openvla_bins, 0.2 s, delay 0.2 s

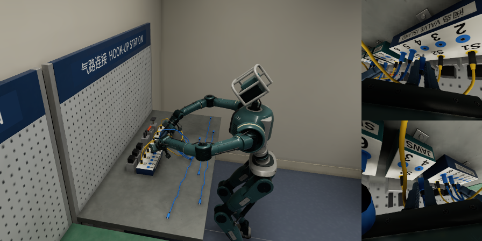R -142 123 2007, -61 80 -2, 56 40 -72, 12. L -178 202 1844, -40 38 83, -83 23 -51, 12. Base. Camera 1101, 3 -90 -44

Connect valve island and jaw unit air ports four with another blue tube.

128 131 130 128 128 128 1 128 132 129 128 128 128 1 128 128 128
